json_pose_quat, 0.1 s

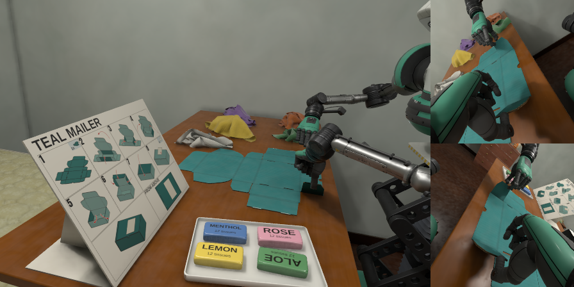R 393 -134 53, 4 17 -99, 15 97 17, 20, tips 16 22 105, 17 70 107, 6 43 74, -10 40 66, -21 39 60. L 394 138 52, 2 -16 -99, -13 98 -17, 20, tips 16 -22 105, 17 -70 108, 6 -44 74, -10 -40 66, -21 -39 60. Base. Camera 478 1004 434, 23 -92 -32, -96 -26 5
{"right": {"position": [0.393, -0.134, 0.053], "rotation": [0.011, 0.076, 0.993, 0.085], "gripper": 0.020, "thumb": [0.016, 0.022, 0.105], "index": [0.017, 0.070, 0.107], "middle": [0.006, 0.043, 0.074], "ring": [-0.010, 0.040, 0.066], "little": [-0.021, 0.039, 0.060]}, "left": {"position": [0.394, 0.138, 0.052], "rotation": [0.006, -0.067, 0.994, -0.083], "gripper": 0.020, "thumb": [0.016, -0.022, 0.105], "index": [0.017, -0.070, 0.108], "middle": [0.006, -0.044, 0.074], "ring": [-0.010, -0.040, 0.066], "little": [-0.021, -0.039, 0.060]}, "base": [0.000, 0.000, 0.000]}

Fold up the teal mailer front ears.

{"right": {"position": [0.394, -0.110, 0.054], "rotation": [0.009, 0.076, 0.991, 0.110], "gripper": 0.012, "thumb": [0.018, 0.031, 0.103], "index": [0.017, 0.070, 0.108], "middle": [0.006, 0.044, 0.074], "little": [-0.021, 0.039, 0.059]}, "left": {"position": [0.394, 0.113, 0.054], "rotation": [0.005, -0.067, 0.992, -0.108], "gripper": 0.013, "thumb": [0.017, -0.029, 0.104], "index": [0.016, -0.070, 0.108], "middle": [0.006, -0.043, 0.074]}}
